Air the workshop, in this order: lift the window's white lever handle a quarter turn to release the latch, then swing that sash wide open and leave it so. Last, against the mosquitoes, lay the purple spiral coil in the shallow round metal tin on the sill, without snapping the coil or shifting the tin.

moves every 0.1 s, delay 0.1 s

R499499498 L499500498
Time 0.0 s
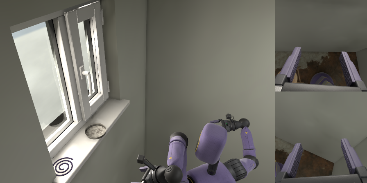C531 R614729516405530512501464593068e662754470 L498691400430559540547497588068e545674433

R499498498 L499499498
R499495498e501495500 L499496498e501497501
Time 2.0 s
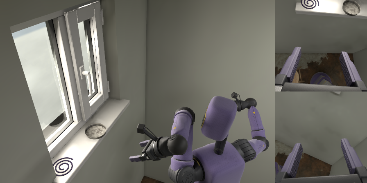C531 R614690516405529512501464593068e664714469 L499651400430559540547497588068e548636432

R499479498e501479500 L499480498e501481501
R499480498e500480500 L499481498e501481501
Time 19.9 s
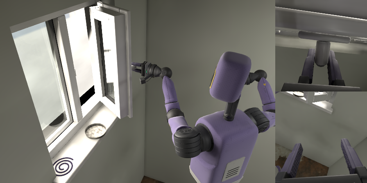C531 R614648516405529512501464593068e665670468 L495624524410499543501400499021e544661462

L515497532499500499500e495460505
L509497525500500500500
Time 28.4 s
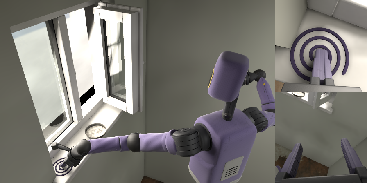C531 R613648516405530512501464593068e665670468 L412707428434574511517500599000e499673430

hold
hold
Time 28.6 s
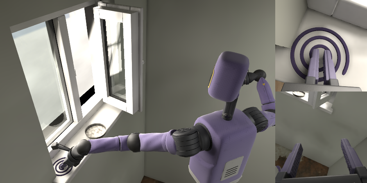C531 R613648516405530512501464593068e665670468 L412707428434574511517500599008e499673430

hold
L501495498
L502489500500501500500
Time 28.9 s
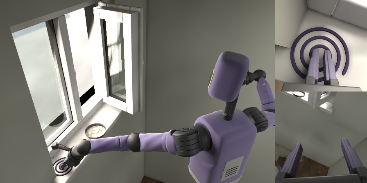C531 R613648516405530512501464593068e665670468 L412707428434574511517500599008e499673430

L507484507500503501500
L513483516500505500500
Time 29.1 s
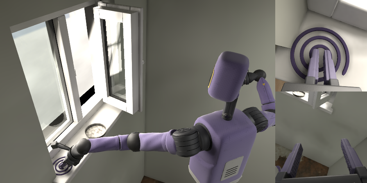C531 R613648516405530512501464593068e665670468 L413704429434574512518500598008e500672432

L519485528500507500500
L524489537501510500500
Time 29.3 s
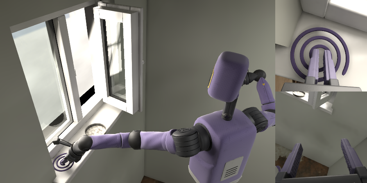C531 R613648516405530512501464593068e666670468 L416700433435574515522500598008e503672437

L526494542502512499500
L525497544502512497500
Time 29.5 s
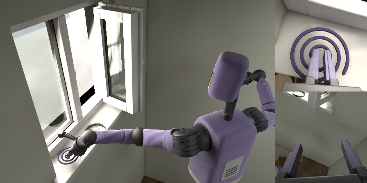C531 R613648516405530512501464593068e666670468 L421698442436574521530499595008e507672442

L524498544503513497500
L523499544503513497500
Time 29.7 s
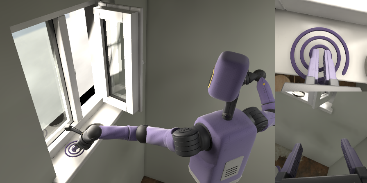C531 R614648516405530512501464593068e666670467 L426698453440575528539497592008e510672445

L522500543503513497500
L521500540504512497500e511490513
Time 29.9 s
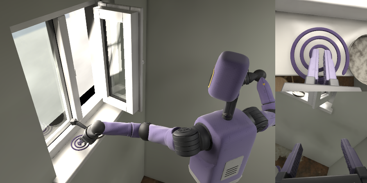C531 R614648516405530512501464593068e666670467 L431698463445576535547494588008e513671448

L519500536503511497500
L517500533502509498500
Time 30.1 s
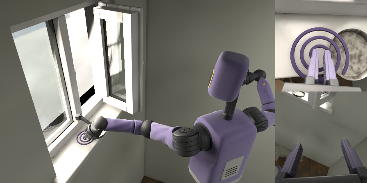C531 R614648516405530512501464593068e666670467 L436698472450576542555491583008e515669450

L514502527502506499500
L511502522502503499500
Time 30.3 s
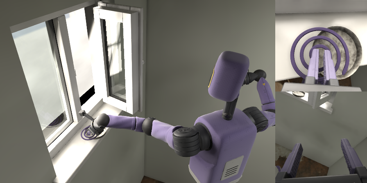C531 R614648516405530512501464593068e666670467 L439698479453576545560489580007e517668452

L508502515
L505502509500501500500
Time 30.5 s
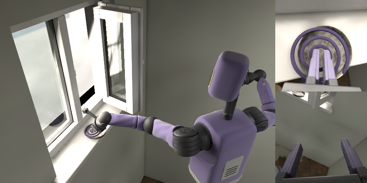C531 R614648516405530512501464593068e666670467 L441699484454576547561488578006e518668453

L502501503
hold
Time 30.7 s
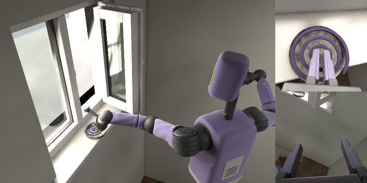C531 R614648516405529512501464593068e666670467 L442699486454576547561489578006e519668453

hold
hold
hold
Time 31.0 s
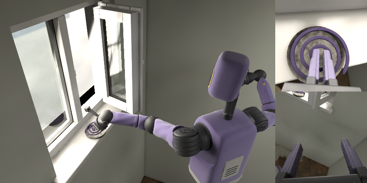C531 R614648516405530512501464593068e666670467 L442699486454576547561489578006e519668453

L500500497
L499500497
L499500497
hold
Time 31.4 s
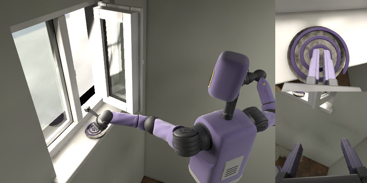C531 R614648516405530512501464593068e666670467 L442699486455576547561489578006e518668453

hold
L501502497
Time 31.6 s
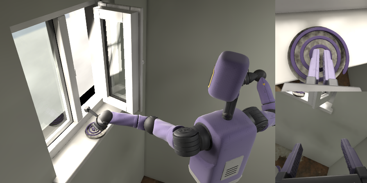C531 R614648516405530512501464593068e666670467 L442700486455576547561488578006e518668453

L501505497
L501506498
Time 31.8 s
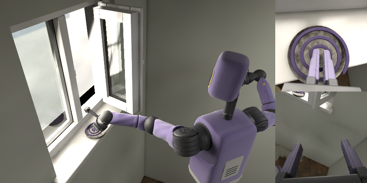C531 R614648516405530512501464593068e666670467 L442701486455576547561489578006e518669452

L501506498
L501505498
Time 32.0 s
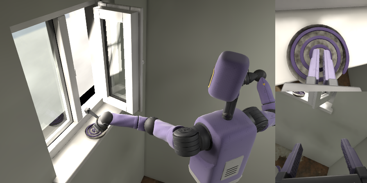C531 R614648516405530512501464593068e666670467 L442702486454576547561489578006e519669452

L500503498
hold
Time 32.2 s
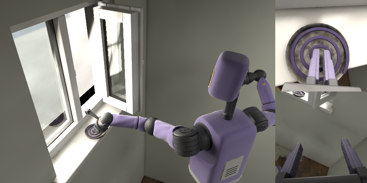C531 R614648516405530512501464593068e666670467 L442703486454576547561489578006e519670452

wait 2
L501500498500500500497
hold
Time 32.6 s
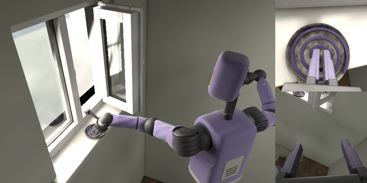C531 R614648516405530512501464593068e666670467 L442703486454576547561489578006e519670452

hold
hold
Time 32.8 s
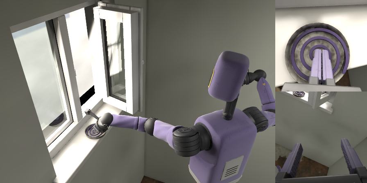C531 R614648516405530512501464593068e666670467 L442703486454576547561489578000e519670452

hold
L500499497
L500497497
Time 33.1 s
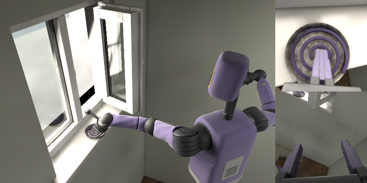C531 R614648516405530512501464593068e666670467 L442703486454576547561489578000e519670452

L500495498
L501490498
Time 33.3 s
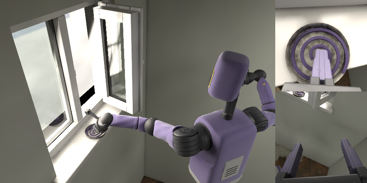C531 R614648516405530512501464593068e666670467 L442703486454576547561489578000e519669452

L502484497
L502485497
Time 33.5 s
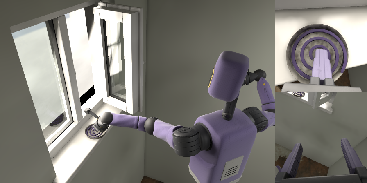C531 R614648516405530512501464593068e666670467 L442700485454576547561489578000e519668453

L501492498
L500498498
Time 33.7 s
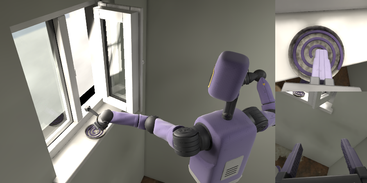C531 R614648516405530512501464593068e666670467 L443697485454576547561489578000e519667453

hold
hold
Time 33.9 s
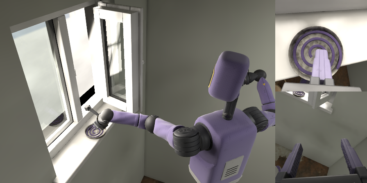C531 R614648516405529512501464593068e666670467 L443697485454576547561489578000e519667453

L504493493500500500540
L510485488500500500540
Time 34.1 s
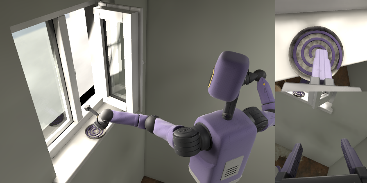C531 R614648516405530512501464593068e666670467 L443696485455576547561489578000e520667454

L518480480500500502540
L525479472500500505540
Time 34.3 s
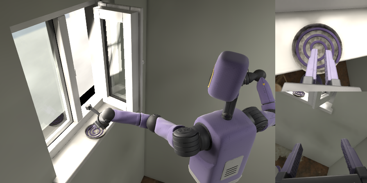C531 R613648516405530512501464593068e666670467 L447692481453575547562490578027e524667456

L530481466500499508540
L531485465500499510527
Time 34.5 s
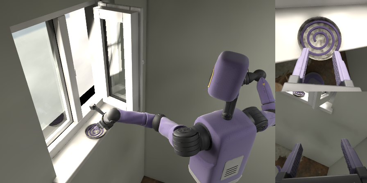C531 R614648516405530512501464593068e666670467 L453687474448572547561493579055e531669457

L525490470499500509500
L517494478499500506500
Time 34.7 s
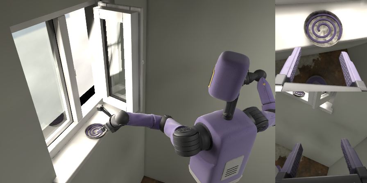C531 R614648516405529512501464593068e666670467 L460685467443568546562498579068e537672457

L508497488
hold
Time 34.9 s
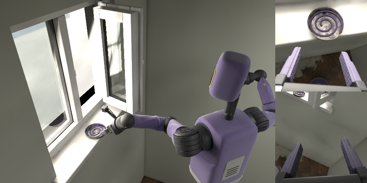C531 R614648516405529512501464593068e665670468 L462684465441567546562500579068e539673457

L498500497
L499500497500500500500
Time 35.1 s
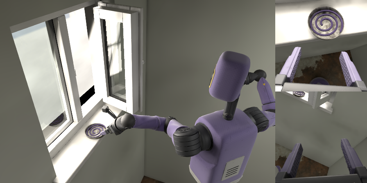C531 R614648516405530512501464593068e665670468 L462684465442567546562500579068e539673457

hold
hold
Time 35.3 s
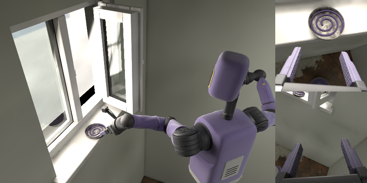C531 R614648516405530512501464593068e666670467 L462684465441567546562500579068e539673457

L500499498
hold
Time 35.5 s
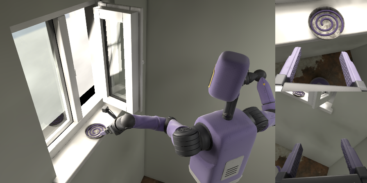C531 R614648516405529512501464593068e666670467 L462684465441567546562500579068e539673457

hold
hold
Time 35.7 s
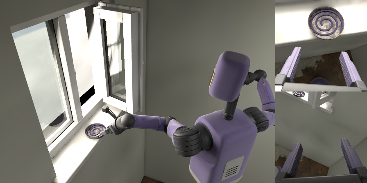C531 R614648516405529512501464593068e666670467 L462684465441567546562500579068e539673457

hold
hold
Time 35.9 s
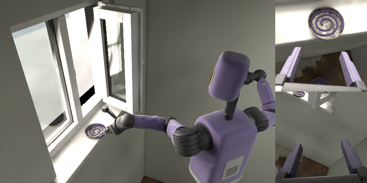C531 R614648516405530512501464593068e666670467 L462684465441567546562500579068e539673457

hold
hold
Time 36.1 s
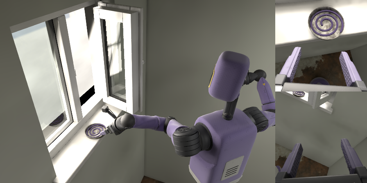C531 R614648516405529512501464593068e666670467 L462684465441567546562500579068e539673457

hold
hold
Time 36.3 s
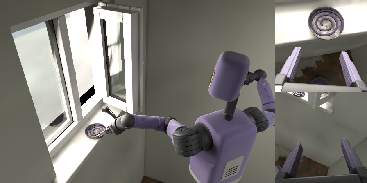C531 R614648516405529512501464593068e666670467 L462684465441567546562500579068e539673457

hold
hold
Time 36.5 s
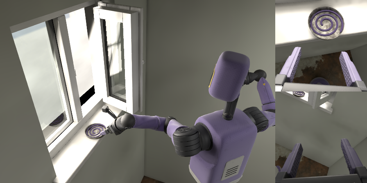C531 R614648516405529512501464593068e666670467 L462684465441567546562500579068e539673457

done
